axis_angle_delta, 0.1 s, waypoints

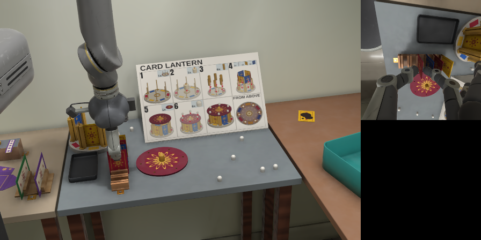R 479 -112 87, 15 3 -99, 96 22 15, 10, tips 0 -18 176, 30 125 157, 0 16 178, -30 122 159. Camera -506 -407 688, 88 11 -46, 9 -99 -6

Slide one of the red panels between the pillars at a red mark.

position: 0.0 0.0 -0.4; rotation: -0.31 -0.93 0.20 0.1; gripper: 1.0; thumb: 0.0 0.1 0.0; index: 0.0 -0.1 0.1; middle: 0.0 0.0 0.0; ring: 0.0 0.2 -0.2
